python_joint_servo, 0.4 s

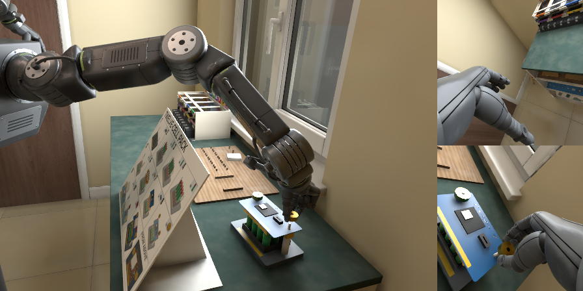R joints 140 67 90 66 -91 -69 -115, 110 -764 120, -1 1 -100, 91 -41 -1, 20, tips 13 23 104, 20 55 105, 5 56 105, -8 35 48, -18 34 43. L joints -11 129 31 126 99 -57 59, 446 228 348, 0 0 -100, -100 0 0, 81, tips 13 10 103, 18 -89 104, 3 -90 105, -11 -90 102, -24 -88 86. Torso joints 702. Base. Camera -478 -746 500, 90 24 -38, 28 -96 6
right.servo_j([2.435, 1.165, 1.572, 1.157, -1.595, -1.212, -2.005])
right.gripper.move(0.020)
right.move_thumb(0.013, 0.023, 0.104)
right.move_index(0.020, 0.055, 0.105)
right.move_middle(0.005, 0.056, 0.105)
right.move_ring(-0.008, 0.035, 0.048)
right.move_little(-0.018, 0.034, 0.043)
left.servo_j([-0.196, 2.256, 0.544, 2.197, 1.721, -0.992, 1.035])
left.gripper.move(0.081)
left.move_thumb(0.013, 0.010, 0.103)
left.move_index(0.018, -0.089, 0.104)
left.move_middle(0.003, -0.090, 0.105)
left.move_ring(-0.011, -0.090, 0.102)
left.move_little(-0.024, -0.088, 0.086)
torso.move(0.702)
base.move(0.000, 0.000, 0.000)

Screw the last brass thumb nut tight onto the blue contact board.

right.servo_j([2.447, 1.195, 1.592, 1.161, -1.566, -1.196, -2.056])
right.gripper.move(0.005)
right.move_thumb(0.014, 0.037, 0.101)
right.move_index(0.019, 0.048, 0.104)
right.move_middle(0.005, 0.049, 0.102)
right.move_ring(-0.008, 0.034, 0.048)
